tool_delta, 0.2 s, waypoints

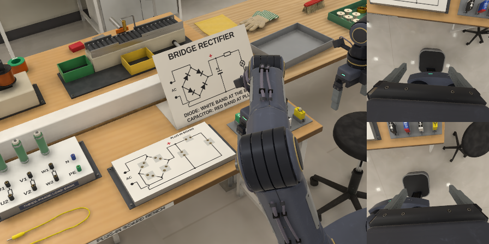R 439 741 926, 0 100 0, 87 0 50, 110. L 149 725 747, 0 100 0, 86 0 50, 110. Base. Camera 1015, -5 65 76, 100 8 0

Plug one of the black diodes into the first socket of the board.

R500500500500500500500 L500500500500500500500 B537533498
